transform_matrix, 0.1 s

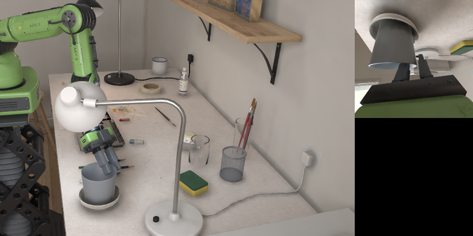R 330 -401 101, 30 -64 -70, 86 50 -9, 26. Camera 162 -1396 764, 31 84 -43, 95 -32 6
matrix: -0.412 0.861 0.298 0.330 0.580 0.500 -0.643 -0.401 -0.703 -0.092 -0.705 0.101; gripper: 0.026

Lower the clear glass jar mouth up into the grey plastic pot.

matrix: -0.412 0.861 0.298 0.330 0.579 0.500 -0.644 -0.400 -0.703 -0.092 -0.705 0.103
